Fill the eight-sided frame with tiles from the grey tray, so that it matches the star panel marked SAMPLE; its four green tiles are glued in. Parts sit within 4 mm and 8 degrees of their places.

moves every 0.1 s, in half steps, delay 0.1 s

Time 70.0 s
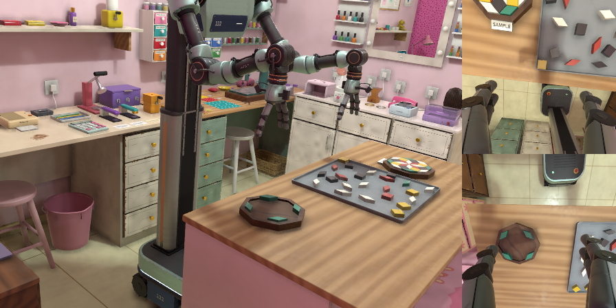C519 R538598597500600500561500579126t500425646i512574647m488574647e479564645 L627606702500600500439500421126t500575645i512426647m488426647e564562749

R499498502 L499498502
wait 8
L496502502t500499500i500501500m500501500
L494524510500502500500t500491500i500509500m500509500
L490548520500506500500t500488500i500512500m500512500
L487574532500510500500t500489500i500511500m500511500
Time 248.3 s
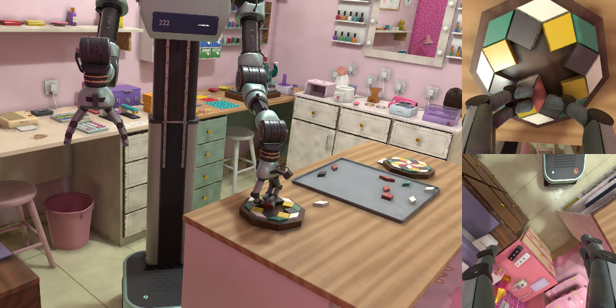C519 R414598534500600500597500523126t500425646i512574647m488574647e399564608 L535651567501600500435500424016t500518629i512484631m488484631e519568642

L505470508t500504500i500496500m500496500
L513450517500504500500t500506500i500493500m500493500
L534458547500514500500
L556478577502524501500
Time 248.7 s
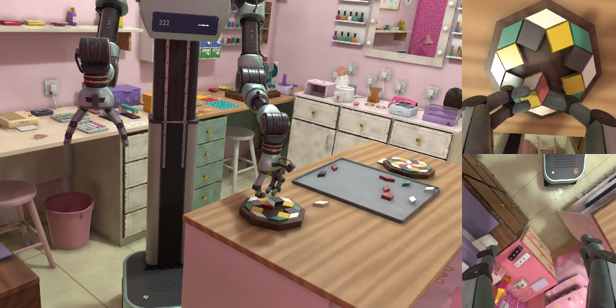C519 R414598534500600500597500523126t500425646i512574647m488574647e399564608 L537644569501600499434500425026t500522629i512479631m488480631e519570645

L570494593502530501500i500499499
L572498592500530500500
L572500592500530500500t500500501
L570500593500530500500m500500499
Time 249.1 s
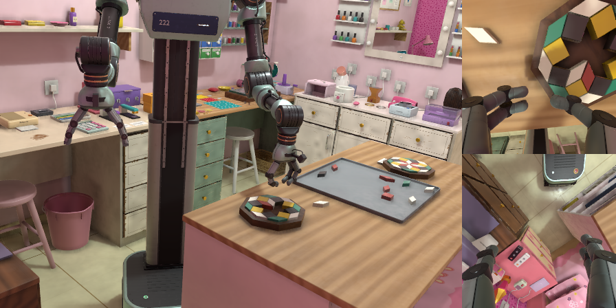C519 R414598534500600500597500523126t500425646i512574647m488574647e399564608 L551643588501600499419500441030t500524629i512477630m488477631e528575662

L567500589502530501500
L570498593502530501500
L571498591500530500500
L571500594500530500500
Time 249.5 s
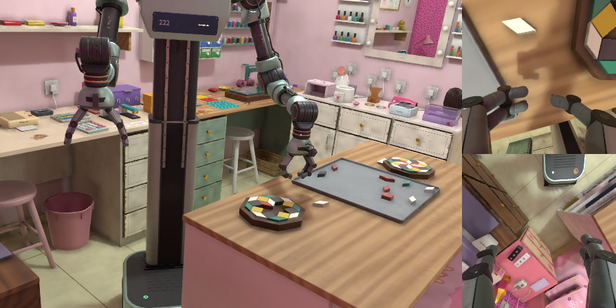C519 R414598534500600500597500523126t500425646i512574647m488574647e399564608 L566643607500600500408500460030t500524630i512477630m488477630e542573681

L570498593500530500500
L570498593500530500500
L570498593500530500500
L571498591500530500500
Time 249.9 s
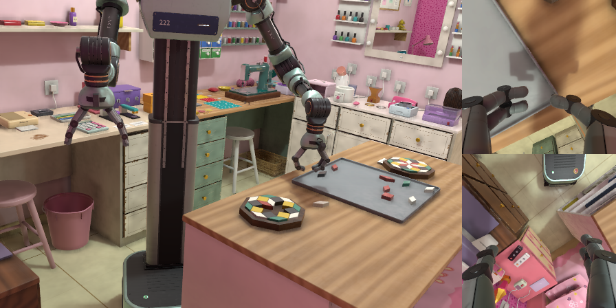C519 R415598534500600500597500523126t500425646i512574647m488574647e399564608 L580643626500600500402500481030t500524630i512477630m488477630e558563698

L570498593500530500500
L568498592500530500500
L569498590500530500500
L567498589500528500500
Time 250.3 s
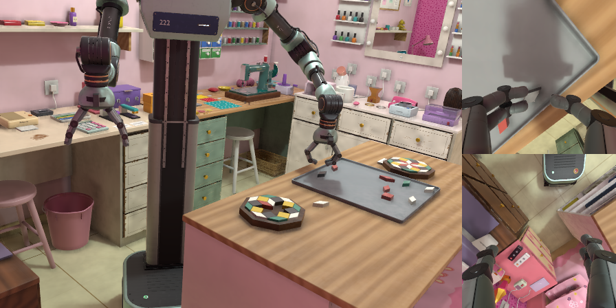C519 R415598534500600500597500523126t500425646i512574647m488574647e399564608 L595643646500600500400500504030t500524630i512477630m488477630e572545710

L566498591500528500500
L565496588500528500500
L563496581500528500500
L549498566500522500500
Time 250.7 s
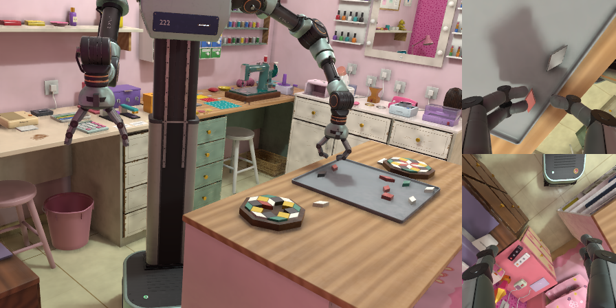C519 R415598534500600500597500523126t500425646i512574647m488574647e399564608 L610643665500600500403500524030t500524630i512477630m488477630e581529713

L527498540501512498500
hold
L499496502
L497496501500500500500
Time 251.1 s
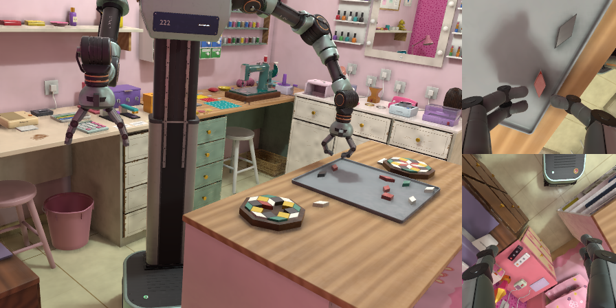C519 R415598534500600500597500523126t500425646i512574647m488574647e399564608 L615643671500600500405500532030t500524630i512477630m488477630e582525713

hold
hold
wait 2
L496498502
L493498503
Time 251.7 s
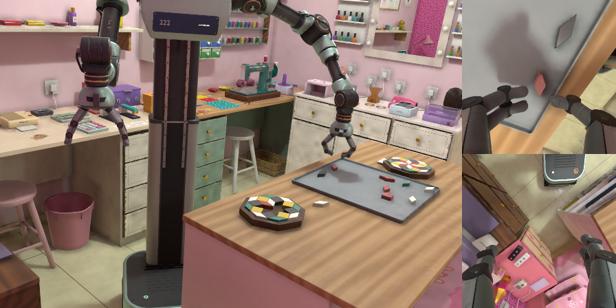C519 R415598534500600500597500523126t500425646i512574647m488574647e399564608 L615643671500600500405500532030t500524630i512477630m488477630e582525713

hold
hold
hold
L500524500
L500550500
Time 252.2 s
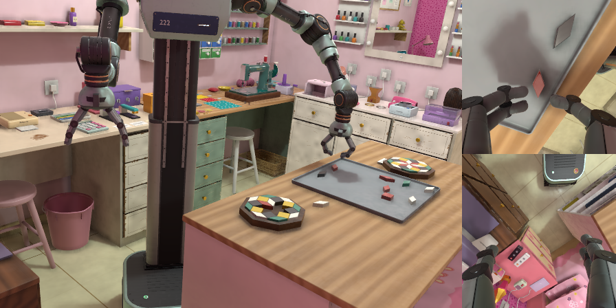C519 R415598534500600500597500523126t500425646i512574647m488574647e399564608 L615643672500600500405500532030t500524630i512477630m488477630e582524713

L497558501
L497542501
L497522501
L497506501
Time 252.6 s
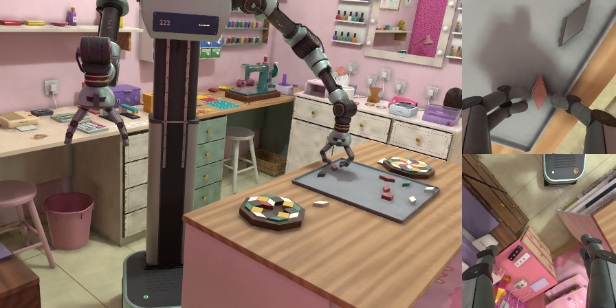C519 R415598534500600500597500523126t500425646i512574647m488574647e399564608 L615653671500600500405500532030t500524630i512477630m488477630e574540713

hold
hold
hold
hold
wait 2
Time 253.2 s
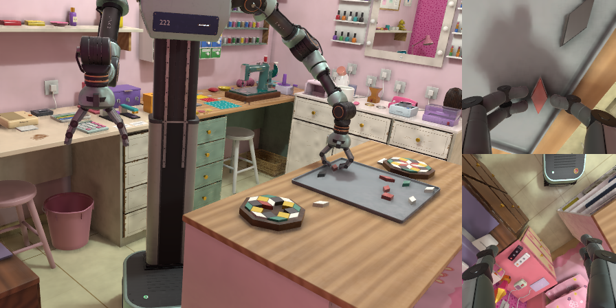C519 R415598534500600500597500523126t500425646i512574647m488574647e399564608 L615654671500600500405500532030t500524630i512477630m488477630e574542713

hold
Lt500495500i500505500m500505500
hold
Li500505500m500505500
Lt500497500i500505500m500505500
Li500505500m500505500
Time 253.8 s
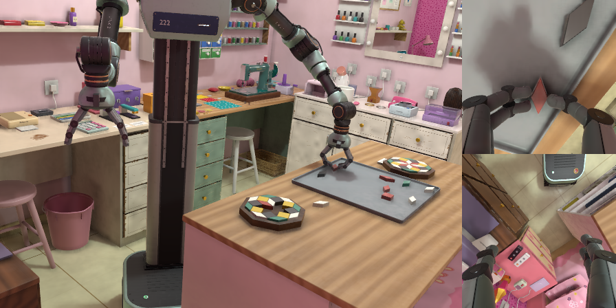C519 R415598534500600500597500523126t500425646i512574647m488574647e399564608 L615654671500600500405500532020t500519630i512482630m488482630e574541713

Lt500497499i500505500m500505500
Lt500496499i500505500m500505500
L499498502t500499498i500501499m500501499
Lt500496497i500503498m500503498
Lt500493495i500505496m500505496
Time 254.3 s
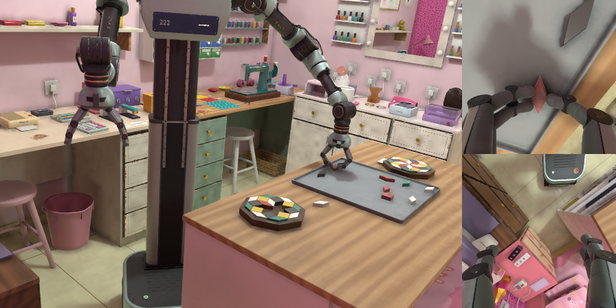C519 R415598534500600500597500523126t500425646i512574647m488574647e399564608 L615654671500600500405500532016t500519630i512486631m488485631e574541713

Lm500506497
Lt500491496i500507497m500507497
L497496501
L497494501
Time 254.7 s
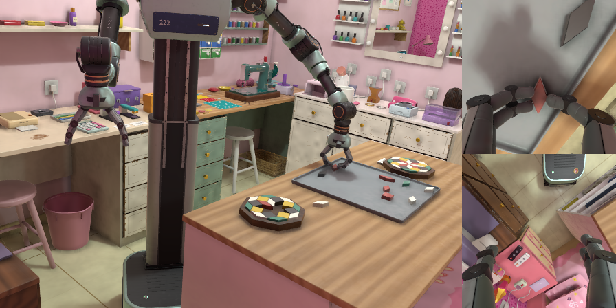C519 R415598534500600500597500523126t500425646i512574647m488574647e399564608 L615655671500600500405500532016t500519630i512485630m488485630e574542713

L499478502
L500452500
L486440484500502500500
L463448453500506500500
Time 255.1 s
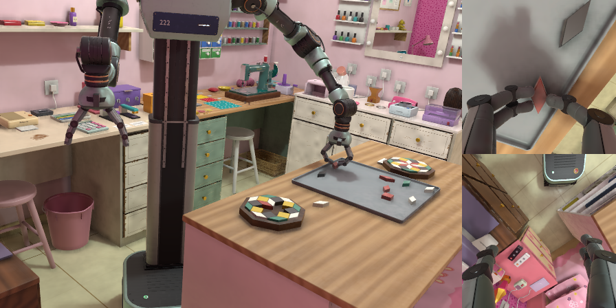C519 R415598534500600500597500523126t500425646i512574647m488574647e399564608 L615650671500600500405500532016t500518630i512486631m488485631e577536714

L446466428499508502500
L440482415500508500500
L436494410500508500500
L435498408500508500500
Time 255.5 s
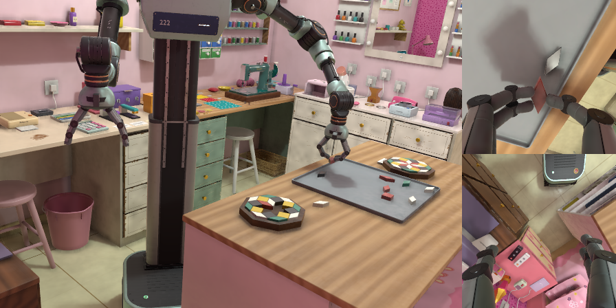C519 R415598534500600500597500523126t500425646i512574647m488574647e399564608 L606643658500600500407500537016t500518630i512486631m488485631e579532713

L437498409500508500500
L436496410500510500500
L435496408500510500500
L436498410500508500500
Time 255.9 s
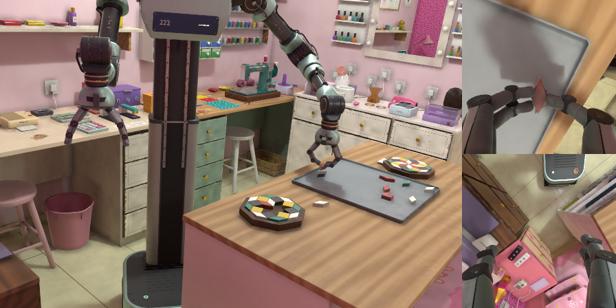C519 R415598534500600500597500523126t500425646i512574647m488574647e399564608 L593643638500600500409500543016t500518630i512486631m488485631e569550706

L436498410500508500500
L435498408500510500500
L437496412498510499500
L434498409498508499500
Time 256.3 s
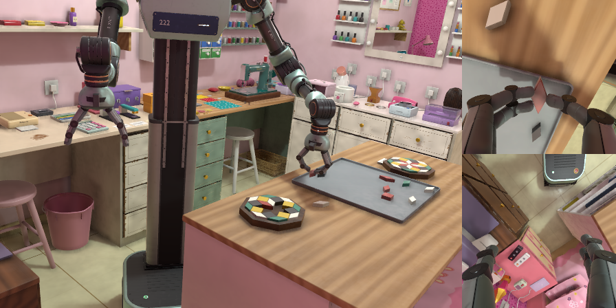C519 R415598534500600500597500523126t500425646i512574647m488574647e399564608 L580642618500600500413500548016t500518630i512486631m488485631e557565692

L435498408500508500500
L435498408500508500500
L437496409500510500500
L436498410500510500500
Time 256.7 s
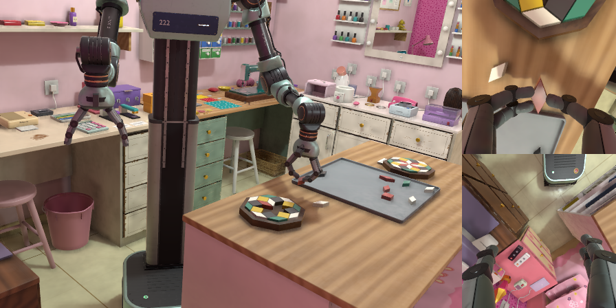C519 R414598534500600500597500523126t500425646i512574647m488574647e399564608 L567642598500600500416500554016t500518630i512486631m488485631e543573673

L437498409498508499500
L436498410498508499500
L440496418500508500500
L448496425500508500500
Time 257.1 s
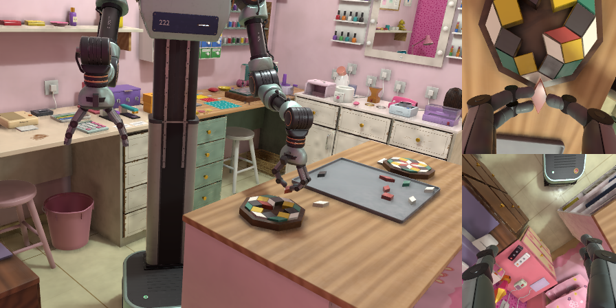C519 R414598534500600500597500523126t500425646i512574647m488574647e399564608 L554643578500600500419500559016t500518630i512486631m488485631e531572654

L463496449498506499500
L484496481
hold
hold
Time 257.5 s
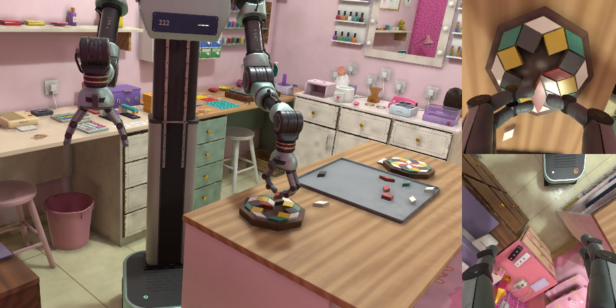C519 R414598534500600500597500523126t500425646i512574647m488574647e399564608 L546642567500600500422500563016t500518630i512486631m488485631e526568643

hold
hold
hold
L502500501
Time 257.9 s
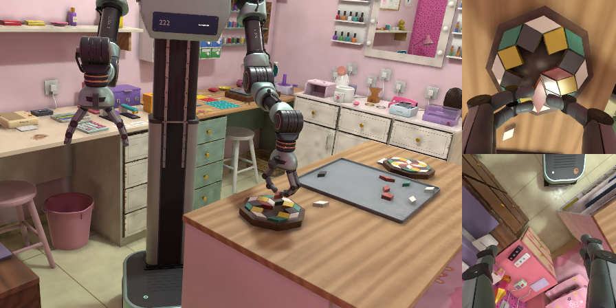C519 R414598534500600500597500523126t500425646i512574647m488574647e399564608 L546642567500600500422500563016t500518630i512486631m488485631e526568643

hold
hold
hold
L501514503
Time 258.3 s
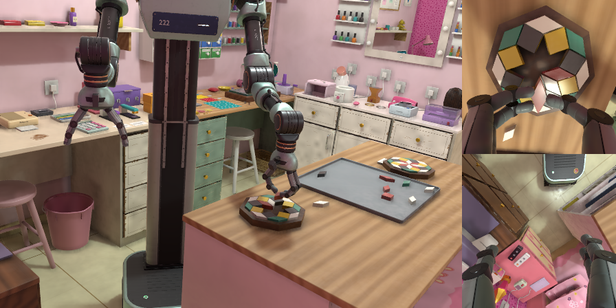C519 R414598534500600500597500523126t500425646i512574647m488574647e399564608 L546643567500600500422500563016t500518630i512486631m488485631e526568643

L501526503500498500500
L501520503
hold
hold
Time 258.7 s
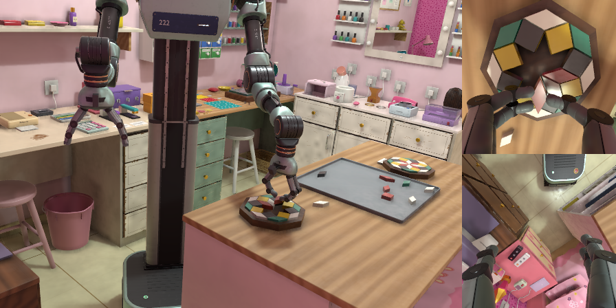C519 R414598534500600500597500523126t500425646i512574647m488574647e399564608 L546646567500600500421500562016t500518630i512486631m488485631e526567642

hold
hold
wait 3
L498500503
L498506503
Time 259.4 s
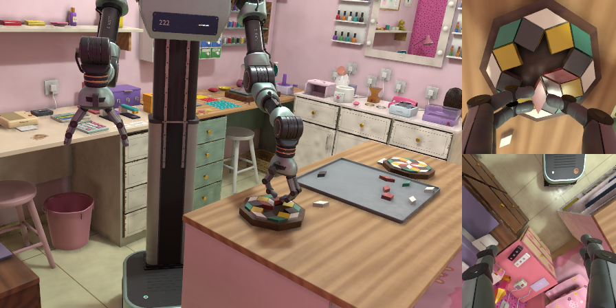C519 R414598534500600500597500523126t500425646i512574647m488574647e399564608 L546647567500600500421500562016t500518630i512486631m488485631e526567642

L498514503
L499516502
L501510506500504500500
L503502507500506500500
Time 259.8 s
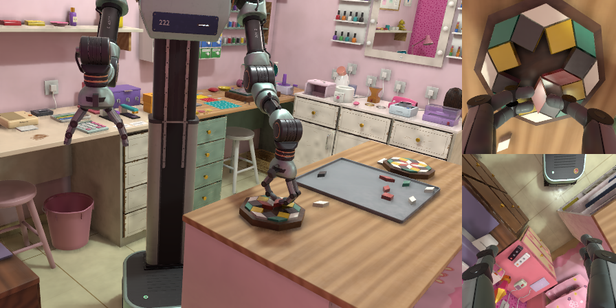C519 R414598534500600500597500523126t500425646i512574647m488574647e399564608 L546649567500600500421500562016t500518630i512486631m488485631e526567641

hold
L500498504
hold
hold
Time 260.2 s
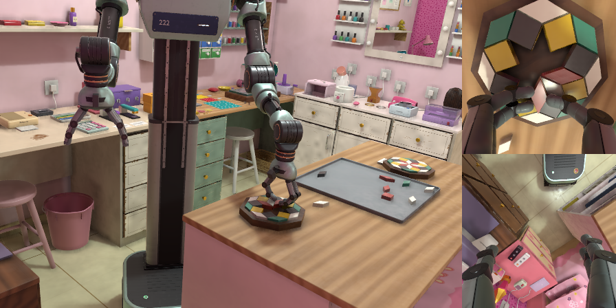C519 R414598534500600500597500523126t500425646i512574647m488574647e399564608 L546650568500600500423500564016t500518630i512486631m488485631e527567641

hold
L501500503t500494496i500505498m500505498
Lt500498499i500501499m500501499
Lt500501500i500499500m500499500
L501494503t500503500i500497500m500497500
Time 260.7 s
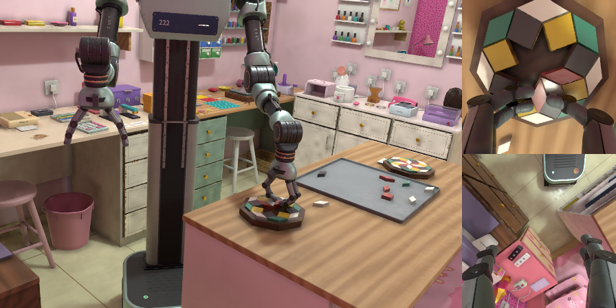C519 R414598534500600500597500523126t500425646i512574647m488574647e399564608 L546650568500600500423500564016t500519630i512486631m488485631e527567641

L502474504t500504500i500496500m500496500
L509456508500504500500t500506500i500492500m500492500
L533458518500516500500m500494500
L560474528500528500500t500502499
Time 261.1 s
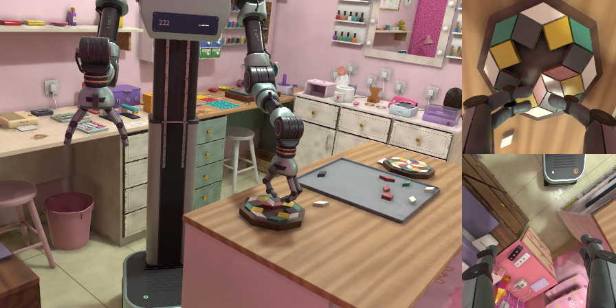C519 R414598534500600500597500523126t500425646i512574647m488574647e399564608 L547646568500600500424500565024t500522630i512481631m488481631e527568644

L573488534502534501500
L578494534502536501500
L577498536500536500500
L575498535500534500500
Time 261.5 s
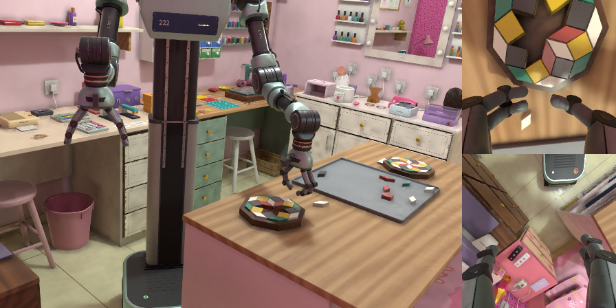C519 R414598534500600500597500523126t500425646i512574647m488574647e399564608 L562642575500600500441500580030t500525629i512477631m488477631e536568649

L572498535500534500500
L575498535500534500500
L562498529500530500500
L550496522500524500500
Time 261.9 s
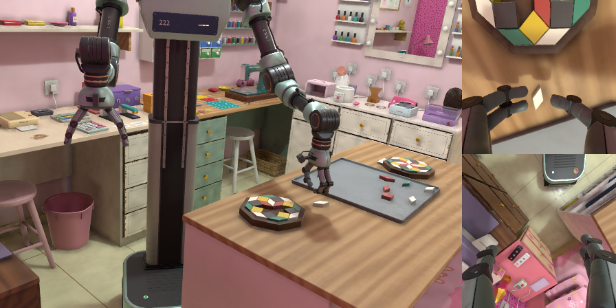C519 R414598534500600500597500523126t500425646i512574647m488574647e399564608 L577643582500600501463499593030t500525629i512477631m488477631e546566653

L525498513500512500500
L507498507
hold
hold
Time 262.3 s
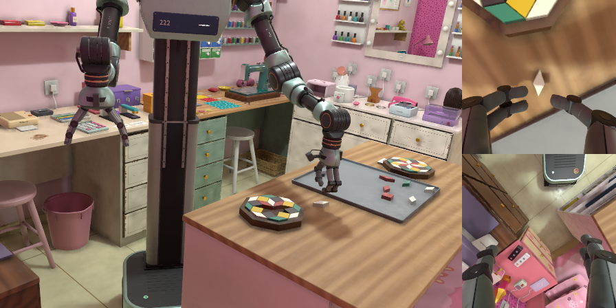C519 R415598534500600500597500523126t500425646i512574647m488574647e399564608 L584643585500600500473500596030t500525629i512477631m488477631e550565654

hold
hold
L497498501
hold
hold
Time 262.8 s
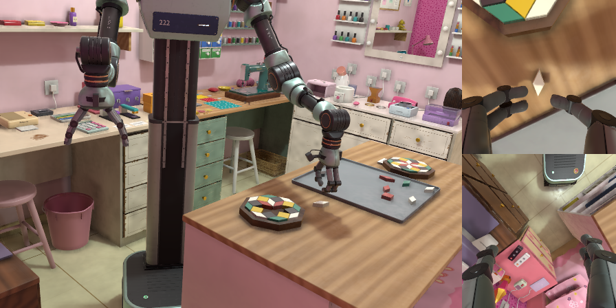C519 R414598534500600500597500523126t500425646i512574647m488574647e399564608 L584643585500600500473500596030t500525629i512477631m488477631e550565654

hold
L499528502
L499558502
L499562502
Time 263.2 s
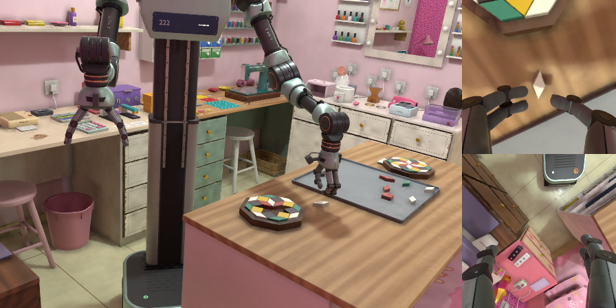C519 R414598534500600500597500523126t500425646i512574647m488574647e399564608 L584647585500600501473499596030t500525629i512477631m488477631e549564653

L499548502
L499524502
hold
L498496503
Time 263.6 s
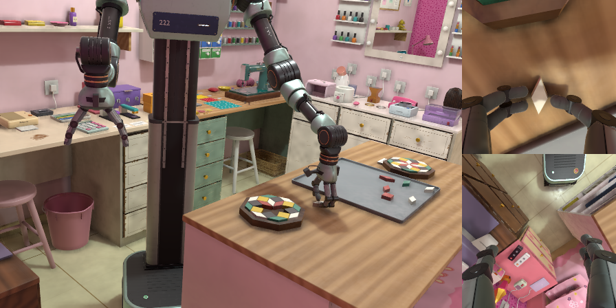C519 R415598534500600500597500523126t500425646i512574647m488574647e399564608 L584656584500600501473499596030t500525629i512477631m488477631e548562646

hold
hold
L499498502
Lt500494500i500505500m500505500
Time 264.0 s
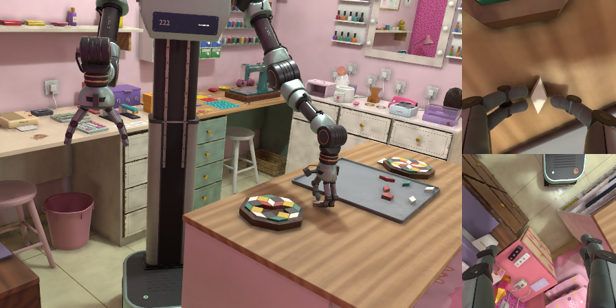C519 R414598534500600500597500523126t500425646i512574647m488574647e399564608 L584656585500600500473500596030t500525629i512477631m488477631e548562647

hold
Li500505500m500505500
Lt500497500i500505500m500505500
Li500505500m500505500
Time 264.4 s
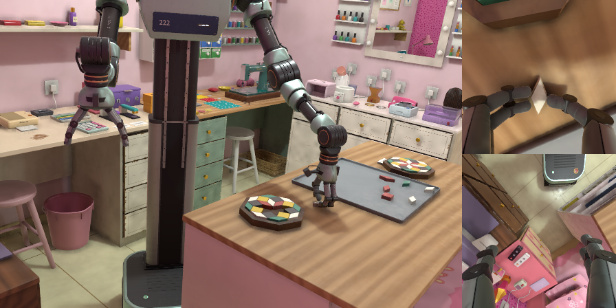C519 R414598534500600500597500523126t500425646i512574647m488574647e399564608 L584656584500600500473500596020t500519629i512482631m488482631e548562646

Lt500498500i500505500m500505500
Lt500499500i500505500m500503500
Lt500499499i500501499m500502499
Lt500496497i500503497m500503497
Lt500493495i500505496m500506496
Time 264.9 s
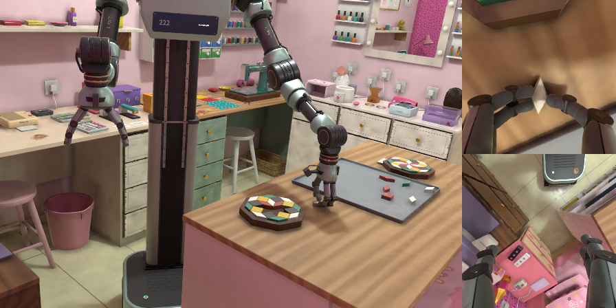C519 R414598534500600500597500523126t500425646i512574647m488574647e399564608 L584656584500600500473500596016t500519630i512486632m488486631e548562646

hold
Lt500492496i500507497m500507497
hold
L499494502
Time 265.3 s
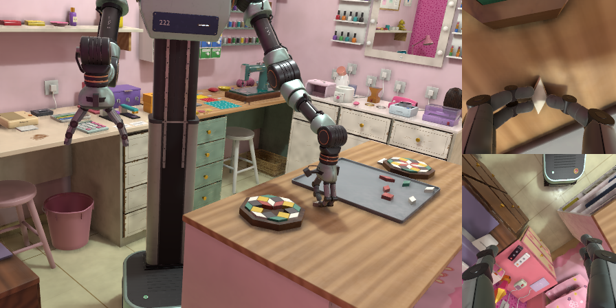C519 R414598534500600500597500523126t500425646i512574647m488574647e399564608 L584656585500600500473500596016t500519629i512485631m488485631e548562646

L499480502
L499460502
L488444497498502499500
L465436488500504500500
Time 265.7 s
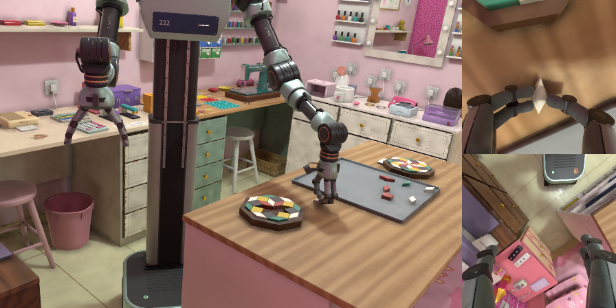C519 R414598534500600500597500523126t500425646i512574647m488574647e399564608 L584652584500600500473500596016t500519630i512486631m488486631e548563649

L439450476499506502500
L419474464499508502500
L411494461500510500500
L409496457501510498500
